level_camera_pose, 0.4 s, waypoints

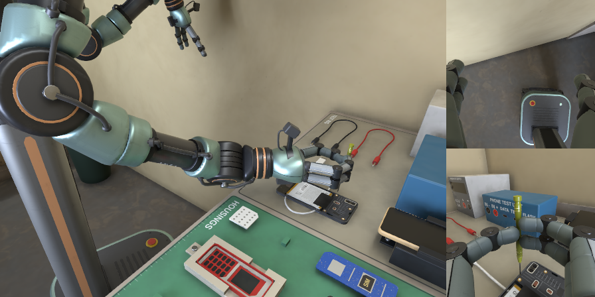R 238 309 468, 100 -1 0, 0 -2 -100, 0, tips 0 -10 130, 12 6 131, -12 6 131. L -107 237 1103, 31 93 21, 55 0 -84, 126, tips 0 75 145, 12 -74 147, -12 -74 147. Base. Camera 398, 0 51 86, 100 0 0
R559577367600499500500498400000t500500500i500500500m500500500 L473559526531593521555500416126t500500500i500500500m500500500 B500500500

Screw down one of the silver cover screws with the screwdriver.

R560578368582500557557497418000t500517489i500483488m500482484 L474559526531593521555500416126
